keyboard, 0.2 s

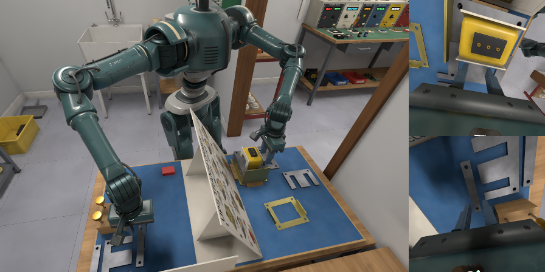R -173 640 291, 0 100 -1, -99 0 -17, 27. L 264 604 573, 1 100 0, -20 0 98, 40. Base. Camera 693, 3 66 75, 100 -4 0

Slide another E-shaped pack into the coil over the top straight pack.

L> a11 f1 s2 x12
